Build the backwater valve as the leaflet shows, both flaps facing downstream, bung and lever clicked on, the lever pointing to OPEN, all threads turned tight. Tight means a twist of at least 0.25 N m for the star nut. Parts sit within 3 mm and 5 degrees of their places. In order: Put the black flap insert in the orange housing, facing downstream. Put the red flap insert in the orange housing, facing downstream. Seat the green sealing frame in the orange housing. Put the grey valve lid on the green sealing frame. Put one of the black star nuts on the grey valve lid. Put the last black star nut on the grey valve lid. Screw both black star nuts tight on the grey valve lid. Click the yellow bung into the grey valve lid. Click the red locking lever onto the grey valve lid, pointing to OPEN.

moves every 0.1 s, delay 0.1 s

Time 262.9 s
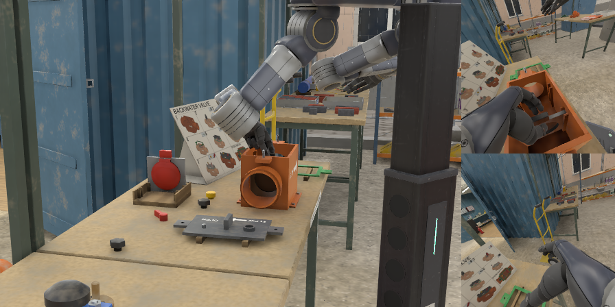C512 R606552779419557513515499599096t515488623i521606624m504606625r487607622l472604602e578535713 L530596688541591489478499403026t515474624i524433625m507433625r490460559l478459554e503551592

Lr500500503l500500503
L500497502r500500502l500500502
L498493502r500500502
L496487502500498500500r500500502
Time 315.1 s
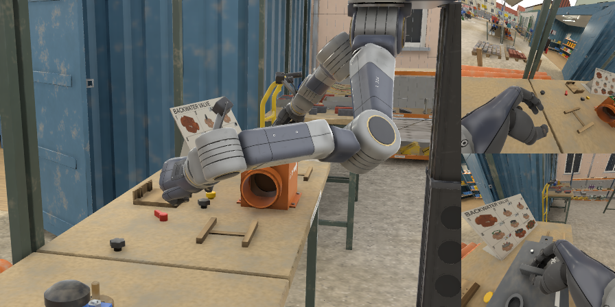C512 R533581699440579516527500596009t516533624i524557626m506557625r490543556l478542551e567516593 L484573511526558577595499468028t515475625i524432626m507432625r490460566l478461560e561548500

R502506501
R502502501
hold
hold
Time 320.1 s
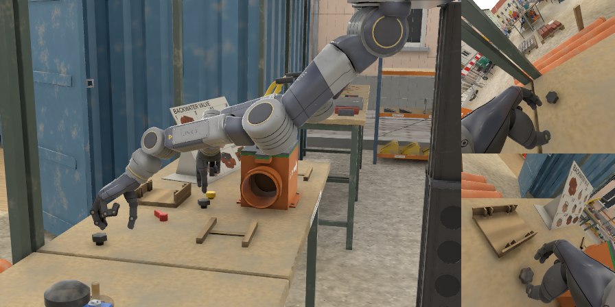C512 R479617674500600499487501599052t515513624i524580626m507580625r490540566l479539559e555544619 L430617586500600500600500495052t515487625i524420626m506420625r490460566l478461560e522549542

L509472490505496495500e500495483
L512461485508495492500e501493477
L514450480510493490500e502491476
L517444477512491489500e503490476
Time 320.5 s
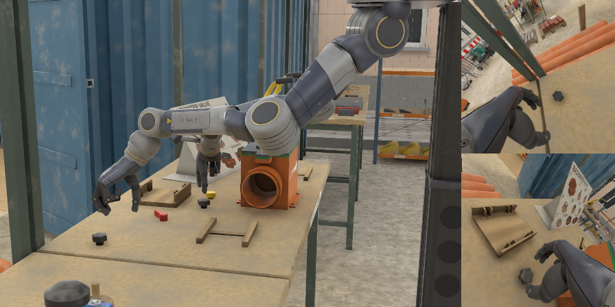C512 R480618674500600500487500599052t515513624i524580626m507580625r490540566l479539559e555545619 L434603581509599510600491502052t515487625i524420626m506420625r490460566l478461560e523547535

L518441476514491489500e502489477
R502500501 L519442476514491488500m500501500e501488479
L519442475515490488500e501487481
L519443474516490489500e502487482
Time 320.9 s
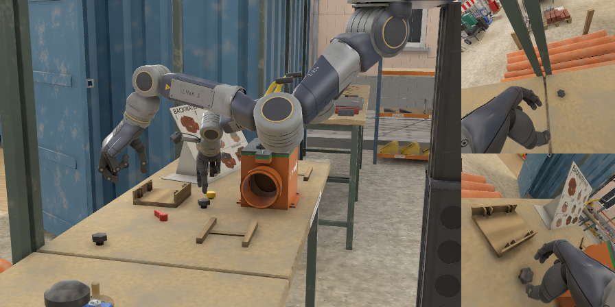C512 R480618674500600500487500599052t515513624i524580626m507580625r490540566l479539559e555545619 L443575570523591536595470514051t515487625i524421626m506420625r490460566l478461560e525542522

L520445474516491490500e503488482
L521446473517490490500e503488483
L522447473518490490500
L521451474517491491500
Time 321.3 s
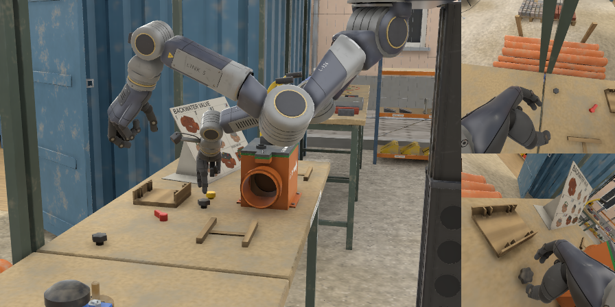C512 R480618674500600500487500599052t515513624i524580626m507580625r490540566l479539559e555545619 L451553560527577558588455518051t515487625i524421626m506421625r490460566l478461560e527539515

L518459478515492493500
L515467483513493495500
L511478489508496496500
L507488495504498498500
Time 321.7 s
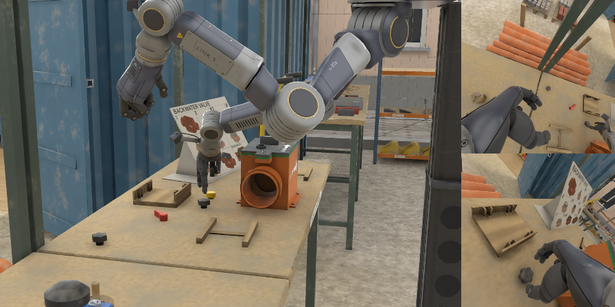C512 R480618674500600500487500599052t515513624i524580626m507580625r490540566l479539559e555545620 L458537551526560576581444517051t515487625i524421626m506421625r490460566l478461560e530537510

L503495499502499499500
hold
hold
hold
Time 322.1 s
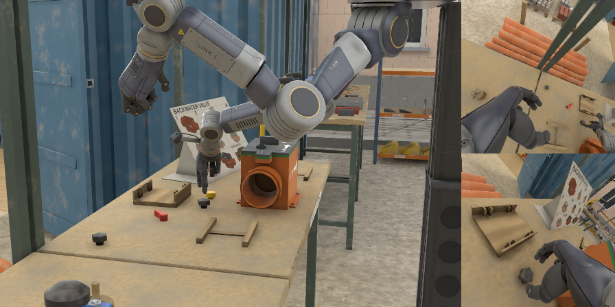C512 R480618674500600500487500599052t515513624i524580626m507580625r490540566l479539559e555545620 L458535550526558577580442517051t515487625i524421626m506421625r490460566l478461560e530536510

R501503500
R501508500
R502514501
R502518501
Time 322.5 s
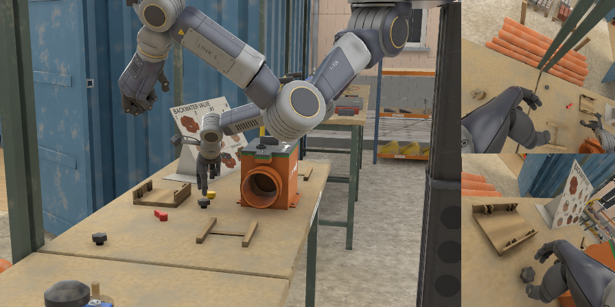C512 R480620674500600500487500599052t515513624i524580626m507580625r490540566l479539559e555546620 L459535550526558577580442517051t515487625i524421626m506421625r490460566l478461560e530536510

R501517500
R501515500t500505500i500495500m500496500
R502510501t500506500m500495500
R502505501500500500500i500495500m500495500e495498504
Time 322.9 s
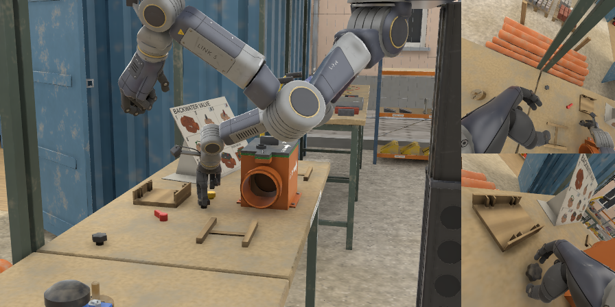C512 R480628674500600500487500599048t515515624i524578626m507578625r490540566l479539559e555548625 L458535550526558577580442517051t515487625i524421626m506421625r490460566l478461560e530536510

R501502500t500504500i500494500m500495500
Rt500504500i500494500m500495500
Rt500504500i500494500m500495500
Rt500504500i500493500m500495500
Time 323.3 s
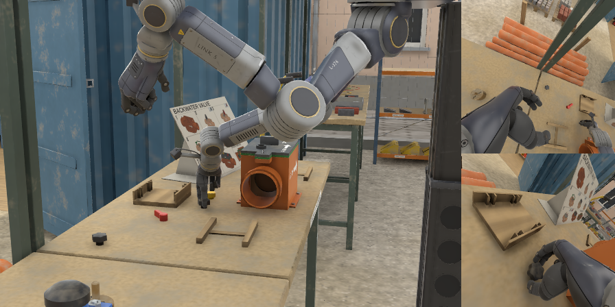C512 R480629673500600500487500599035t515521624i524571626m507572625r490540566l479539559e554548625 L458535550526558577580442517051t515487625i524421626m506421625r490460566l478461560e530536510

Rt500504500i500494500m500495500 L502499501
Rt500501500i500498500m499500500
Rt500507499i499497499m500499499r500500499
Rt501513497i499495498m500496498r500500497l500500498
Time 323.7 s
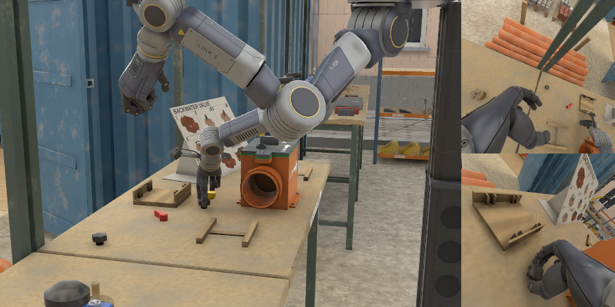C512 R480629674500600500487500599032t515521625i524567626m506569626r490540566l479539559e554548625 L459535550526558577580442517051t515487625i524421626m506421625r490460566l478461560e530536510

Rt501516497i499493498m500493498l501500497
Ri499492498r500500497
R502498501t501515497i499491498m499492498r500500497l501501497
R502495501r500500497
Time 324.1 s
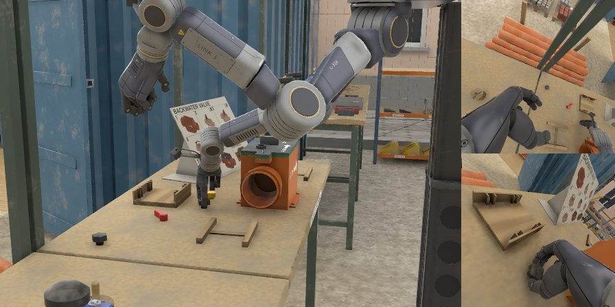C512 R480629674500600500487500599029t515524625i524567626m506569625r490540563l479539556e554548625 L458535550526558577580442517051t515487625i524421626m506421625r490460566l478461560e530536510

R501490501m500493498r500500497l500500498
R501485500r500500497l500500498
R502481500
R502480501r500501497l500501498
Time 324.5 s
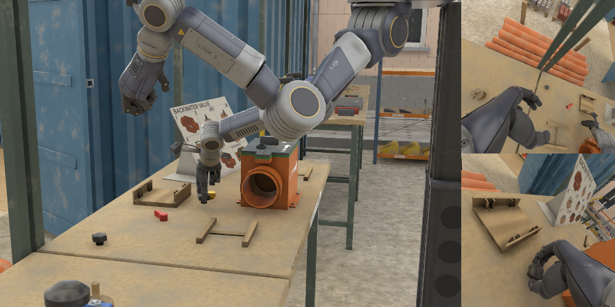C512 R480624674500600500487500599029t515523625i524567626m506569625r490540559l479540554e554547623 L459535550526558577580442517051t515487625i524421626m506421625r490460566l478461560e530536510

R501483501
R501488500
Rr500501499l500501499
hold
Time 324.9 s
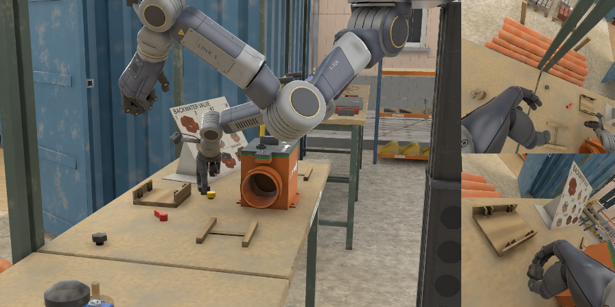C512 R479618673500600500487500599029t515523625i524567626m507569625r490541557l478541552e555545620 L459535550526558577580442517051t515487625i524421626m506421625r490460566l478461560e530536510

hold
R502499502r499501499
R502498502 L501500501
R503496505 L500504503498500501500
R505491510 L497511506495501502500i500499500m500499500
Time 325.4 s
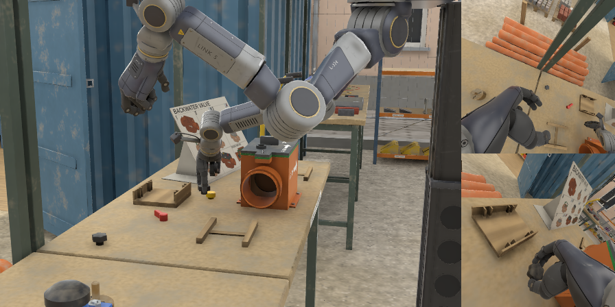C512 R480618674500600500487500599029t515523625i524567626m507569625r490542556l478542551e555545620 L458535550526558577580442517051t515487625i524421626m506421625r490460566l478461560e530536510

R508484519e497494497 L493522511491502503500e499503503
R510477528e495491496 L490533515487502505500e499506505
R513472535t502515496r500501500e493491498 L487543518483502507500e499510510
R515470540e491490501 L484550520481502507500e498512513
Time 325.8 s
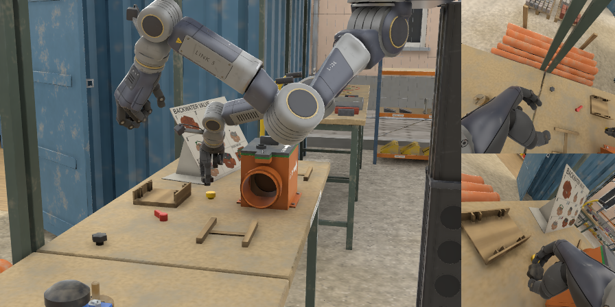C512 R482611682500600500487500599029t515523625i524567626m507569625r490542556l478542551e555543618 L455545554525569568583448522052t515487625i524420626m506420625r490460566l478461560e530538511

R515470542 L484553521481503508500e498513515
R516470542 L484555521481503508500e498513516
R516470542 L485557521482502508500e497512517
R516472543 L485558520482502508500e497511519
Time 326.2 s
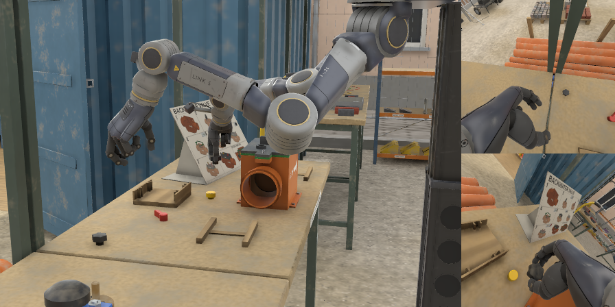C512 R489598700500600500487500599029t515523624i524567626m507569625r490543556l478542551e550538619 L447570562519587545589465530052t515487625i524420626m506420625r490460566l478461560e529544517

R517473544 L486557518483502508500e495510521
R517474545 L487556518484502508500e494509523
R517475545 L488553517485502508500e492507524
R517476545 L489549515486502507500
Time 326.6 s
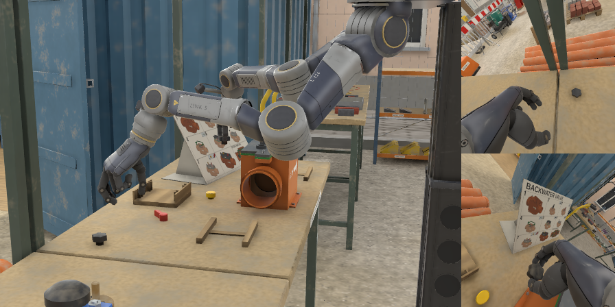C512 R496586719500600500487500599029t515523624i524567626m507569625r490543556l478542551e542532626 L440596569509598520593484533052t515487625i524420626m506420625r490460566l478461560e528548526

R517478544 L491541512489501506500
R515480542 L494531509492500505500
R514484536e488488529 L497519505495500503500
R512487528 L499510502497500502500
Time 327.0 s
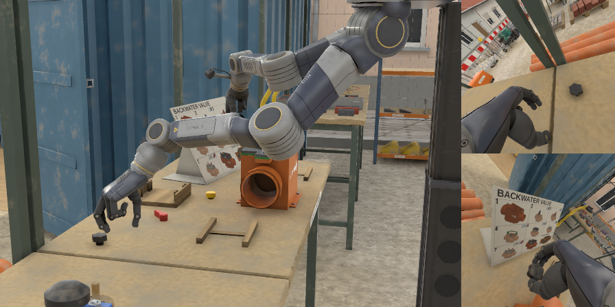C512 R502576739500600500487500599029t515523624i524567626m507569625r490543556l478542551e534527640 L435615574501600503595498532052t515487625i524420626m506420625r490460566l478461560e525550536

R508492517
R504495509
R502497503 L501499499
hold
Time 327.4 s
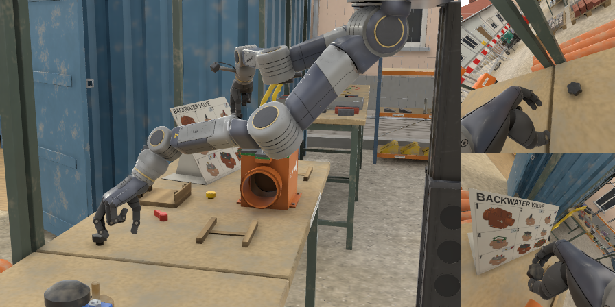C512 R506572748500600500487500599029t515523624i524567626m507569625r490543556l478542551e532523647 L434617574500600500595500532052t515487625i524420626m506420625r490460566l478461560e524550539

hold
R501500500
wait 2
R502500499
L502499499
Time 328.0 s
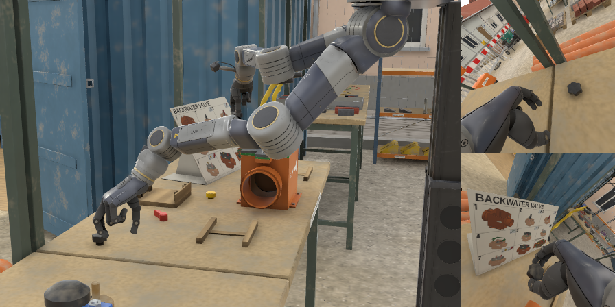C512 R506572748500600500487500599029t515523624i524567626m507569625r490543556l478542551e532523647 L434618574500600500595500532052t515487625i524420626m506420625r490460566l478461560e524550539

hold
hold
hold
B503498500
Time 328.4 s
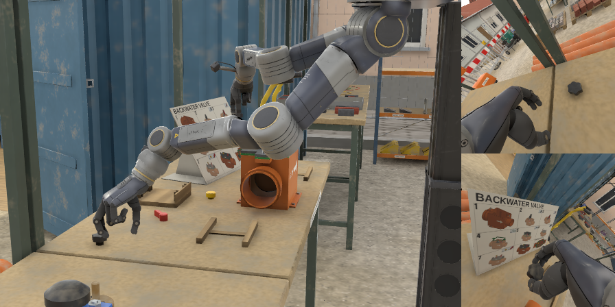C512 R506572748500600500487500599029t515523624i524567626m507569625r490543556l478542551e532524647 L434618574500600500595500532052t515487625i524420626m506420625r490460566l478461560e524550538

B513491500
B525482500
B534474501
B537472500
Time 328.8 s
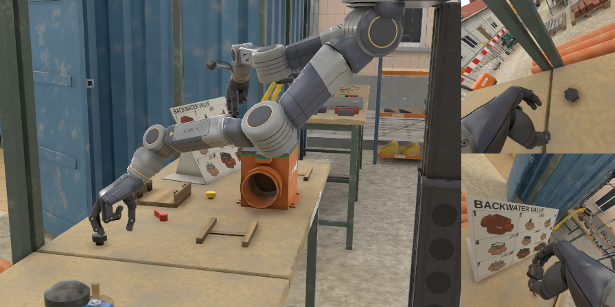C512 R501571753500600501487499599029t515523624i524567626m507569625r490543556l478542551e527524652 L429617580499600501595500533052t515487625i524420626m506420625r490460566l478461560e520550544

B536473500
B528479500
B516488501
hold
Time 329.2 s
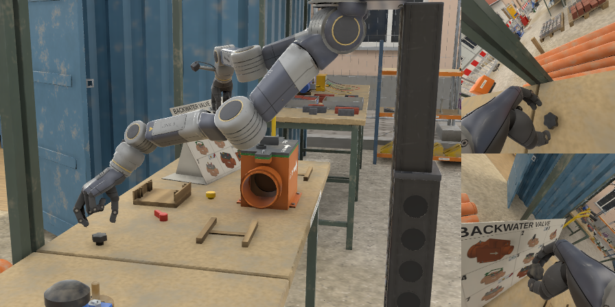C512 R488573770500600500487500599029t515523624i524567626m507569625r490543556l478542551e516524667 L417617596500600499595500532052t515487625i524420626m506420625r490460566l478461560e508550559

hold
hold
hold
hold
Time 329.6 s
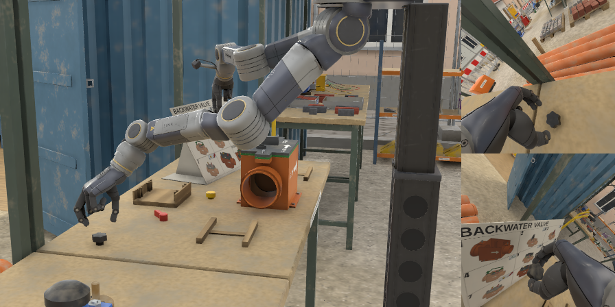C512 R489571767500600501486499599029t515523624i524567626m507569625r490543556l478542551e514524668 L418617594500600500594500533052t515487625i524420626m506420625r490460566l478461560e506550560

hold
hold
hold
L499502499
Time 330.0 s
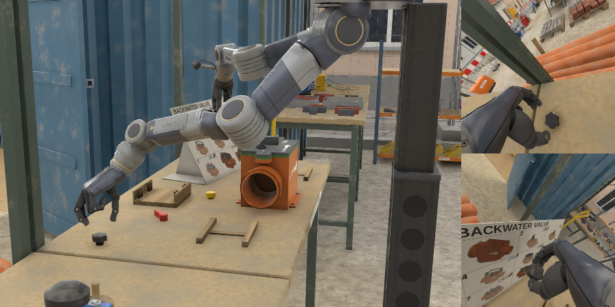C512 R489572768500600500487500599029t515523624i524567626m507569625r490543556l478542551e514524668 L417617595499600500595500533052t515487625i524420626m506420625r490460566l478461560e506550560

hold
L499501501
hold
hold
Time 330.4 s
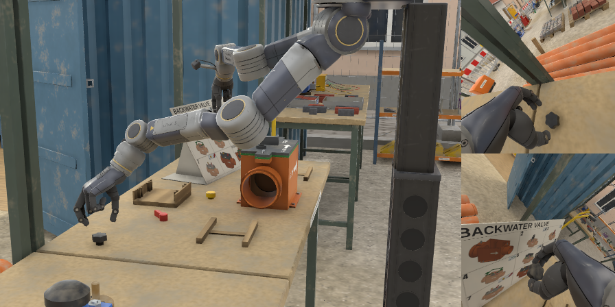C512 R489572768500600500487500599029t515523624i524567626m507569625r490543556l478542551e514524668 L417617595500600500595500533052t515487625i524420626m506420625r490460566l478461560e506550560

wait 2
L498506502
L497511503
L497516504500501500500
L497520504
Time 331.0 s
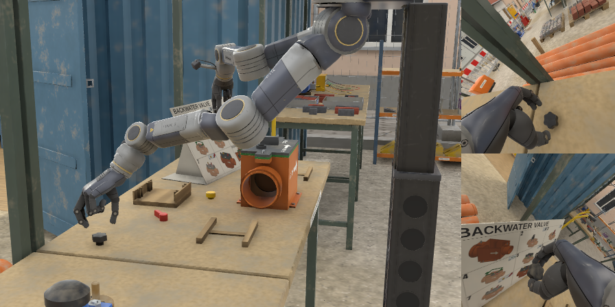C512 R489572768500600500487500599029t515523624i524567626m507569625r490543556l478542551e514524668 L417620595500600500595500532052t515487625i524420626m506420625r490460566l478461560e506550562

L498521503
L498518501t500496500i500505500m500504500
L499513500t500495500m500505500
L499508500t500495500i500505500m500505500
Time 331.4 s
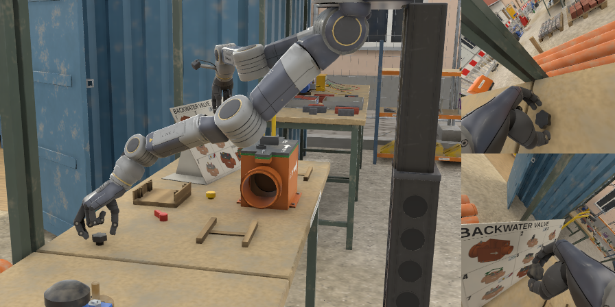C512 R489572768500600500487500599029t515523624i524567626m507569625r490543556l478542551e514524668 L416627596500600500595500532051t515486625i524420626m506420625r490460566l478461560e505550566

L499505500t500495500i500506500m500505500
Lt500496500i500506500m500505500
L499501501t500496500i500506500m500505500
L499501501500501499500t500495500i500506500m500505500
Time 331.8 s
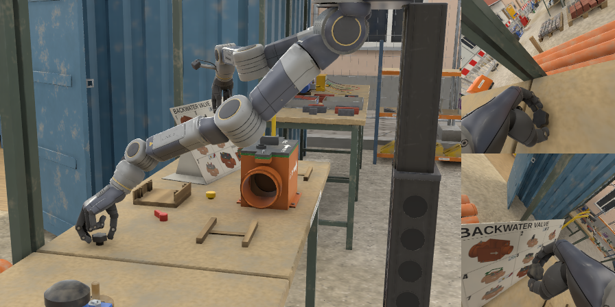C512 R489572768500600500487500599029t515523624i524567626m507569625r490543556l478542551e514524668 L416629596499600500595500532037t515480625i524428626m506427625r490460566l478461560e505551567

Lt500495500i500506500m500505500
L499501500500500500500t500500499i500501500m500505500
Lt500495499i499503499m500501499
Lt501488497i499505498m500503498r500500498l501500498
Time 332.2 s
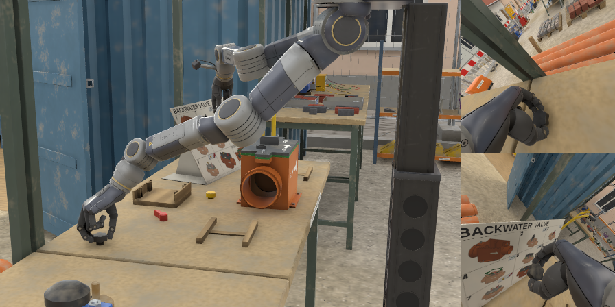C512 R489572768500600500487500599029t515523624i524567626m507569625r490543556l478542551e514524668 L416629596500600500595500531032t515479625i524432626m506432626r490460566l478461560e505550567

Lt501483497i499508498m500505498r500500497
Lt501483496m500506498l501500497
L499500501t501485497r500500497
L499497501m500507498r500500497l501500498
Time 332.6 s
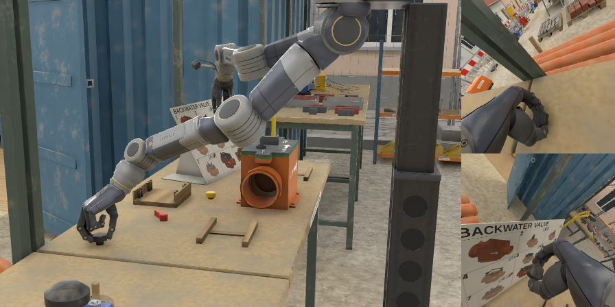C512 R489572768500600500487500599029t515523624i524567626m507569625r490543556l478542551e514524668 L416629596500600500595500531030t515477624i524432626m506431625r490460564l479461558e505551567

L499492500r500500497l501500498
L499487500r500500497l500500498
L499483500
L499481500t502485497i499508498r500499497l500500498
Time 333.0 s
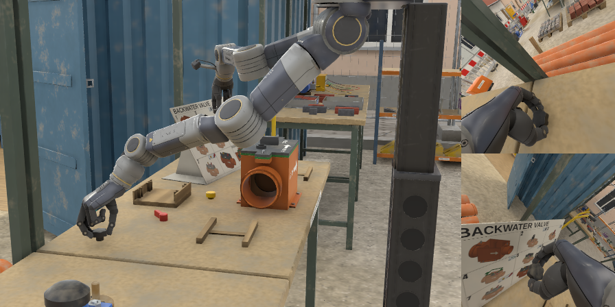C512 R489572768500600500487500599029t515523624i524567626m507569625r490543556l478542551e514524668 L417625596500600500595500531030t515477624i524432626m506431625r490460561l479460555e506551565

L499485500
L499491500r500499498l500499498e498496494
Rt503515497i498491498 L498496500
hold
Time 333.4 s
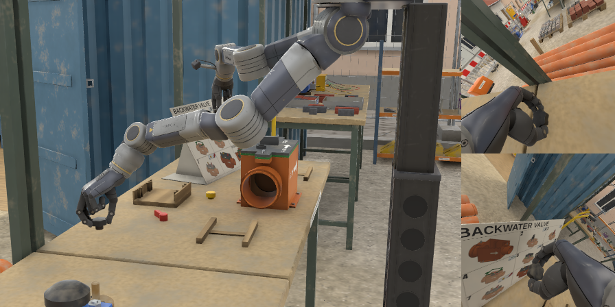C512 R489572768500600500487500599029t515523624i524567626m507569625r490543556l478542551e514524668 L417618596500600500595500531030t515477624i524432626m506431625r490460558l479460553e506550562

Lr500499499l500499499
hold
hold
Lr500499499l500499499
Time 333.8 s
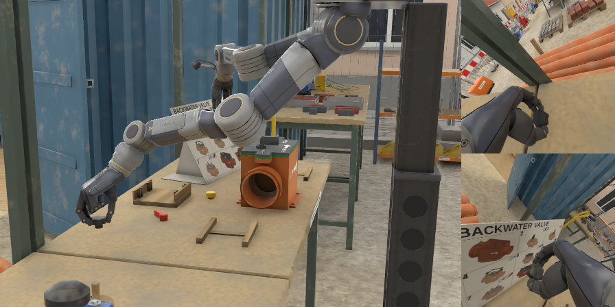C512 R489572768500600500487500599029t517523624i524567626m506568625r490543556l478542551e514524668 L416618596500600500595500531030t515477624i524432626m506431625r490458557l478459552e505549562

L499502501
Rt500515497 L498504501
L497503501
hold
hold
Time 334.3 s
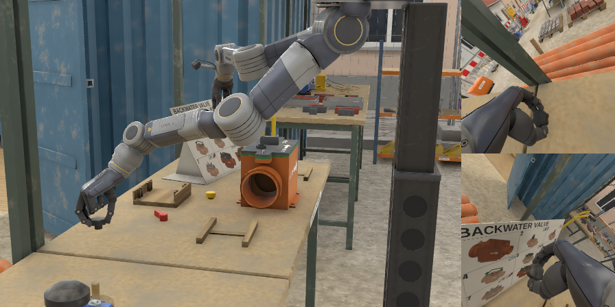C512 R489572768500600500487500599029t516523625i524567626m506568625r490543556l478542551e514524668 L416618597500600500595500531030t515477624i524432626m506431625r490458556l478458551e505549562

R499501497500496500500 L503497502500499500500
R498500493500491500500 L508491505500498500500
R498498487500483500500 L516483508500497500500
R497498480500476500500 L524475511500495500500
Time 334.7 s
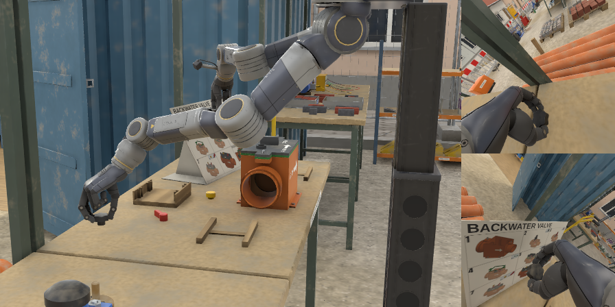C512 R488572766500600500477500597029t516523625i524567626m506568625r490543556l478542551e515523667 L419615598500600500594500533030t515477624i524432626m506431625r490458556l478458551e506550561

R497497475500469500500 L530468515499494500500
R497498472500465500500e502499491 L534464518499493499500t503485497r499499500e505504494
R496498471500463500500e501500495 L536464519500492499500e503502497
R495498470500462499500e501502499 L537465519500492499500
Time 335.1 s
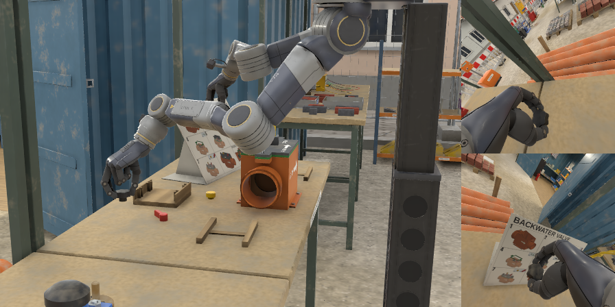C512 R487570754499600500434499575029t516523625i524567626m506568625r490543556l478542551e516523661 L433600605499600500591501542030t516477624i524432626m506432625r490457556l478458551e510552557

R496499471500463499500e501505503 L538466519500493499500
R496499471499463500500e500504506 L538468520499493499500
R496499471499462500500e499503508 L538470520499492499500
R496500472500464500500e499503508 L536472519500492499500
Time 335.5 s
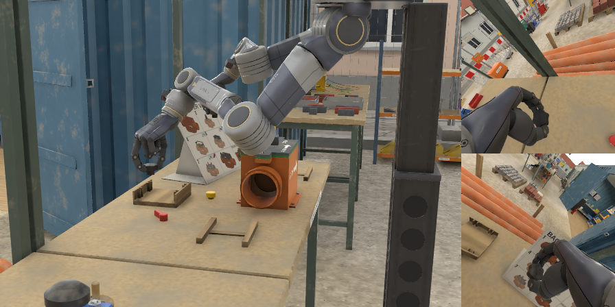C512 R486569741499600500404499527029t516523625i524567626m506568625r490543556l478542551e516525662 L450585613499600500585501553030t516477625i524432626m506432625r490457556l478458551e510553560

R497502477499471499500e499503507 L526481514500494499500
R498502483499478499500e499501506 L515489509
R498501486499482500500 L510491509500499499500e489489503
R497501486499482500500 L510492509501498499500e469460489
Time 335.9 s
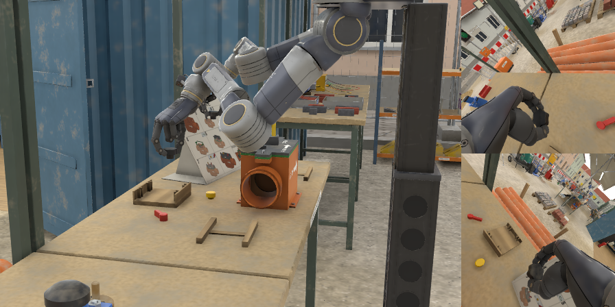C512 R485569731500600500401500486029t516523625i524567626m506568625r490543556l478542551e516526664 L461577618499600500581500559030t516477625i524432626m506432625r490457556l478458551e508553565

R497502481500476499500t500515497 L509496504500497499500e469455486
R496502474500468499500 L506498499e484474494
R496502470500464500500 L503499501e495491499
R497502470499463500500
